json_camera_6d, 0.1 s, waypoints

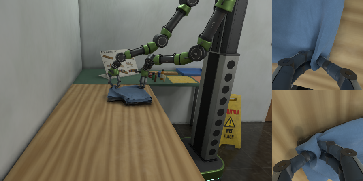R -163 -29 1434, 13 99 6, 99 -12 -7, 0, tips 0 -9 143, 12 7 146, -12 4 146. L 40 -33 1461, -23 95 21, -23 -26 94, 0, tips 0 4 145, 12 -10 148, -12 -12 145. Base. Camera 1312, 4 -94 -33
{"right": {"position": [-0.163, -0.029, 1.434], "rotation": [0.063, -0.073, 0.995, 0.990, -0.125, -0.072], "gripper": 0.000, "thumb": [0.000, -0.009, 0.143], "index": [0.012, 0.007, 0.146], "middle": [-0.012, 0.004, 0.146]}, "left": {"position": [0.040, -0.033, 1.461], "rotation": [-0.943, -0.171, -0.284, -0.235, -0.263, 0.936], "gripper": 0.000, "thumb": [0.000, 0.004, 0.145], "index": [0.012, -0.010, 0.148], "middle": [-0.012, -0.012, 0.145]}, "base": [0.000, 0.000, 0.000]}

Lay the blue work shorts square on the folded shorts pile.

{"right": {"position": [-0.163, -0.029, 1.434], "rotation": [0.063, -0.073, 0.995, 0.990, -0.123, -0.072], "gripper": 0.000, "thumb": [0.000, -0.011, 0.142], "index": [0.012, 0.010, 0.144], "middle": [-0.012, 0.008, 0.144]}, "left": {"position": [0.040, -0.033, 1.461], "rotation": [-0.943, -0.171, -0.285, -0.235, -0.264, 0.936], "gripper": 0.000, "thumb": [0.000, 0.006, 0.142], "index": [0.012, -0.008, 0.144], "middle": [-0.012, -0.014, 0.144]}, "base": [0.000, 0.000, 0.000]}
